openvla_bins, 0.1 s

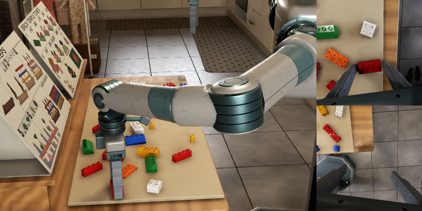R 155 -341 1931, 2 91 41, 15 -41 90, 128. L -111 212 1193, 2 91 41, 18 40 -90, 75. Base. Camera 711, -2 -91 -41

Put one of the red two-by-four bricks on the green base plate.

128 128 128 128 128 128 255 128 128 128 128 128 128 150 128 128 128
